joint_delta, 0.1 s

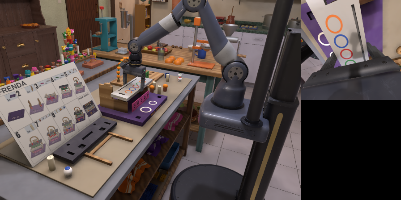R joints -12 42 83 -1 51 -77, 542 102 129, 6 0 -100, 100 0 6, 92. Torso joints 502. Base. Camera 14 1088 595, 36 -83 -44, -91 -41 4

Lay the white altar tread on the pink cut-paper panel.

R501511497500493499490 B500500500
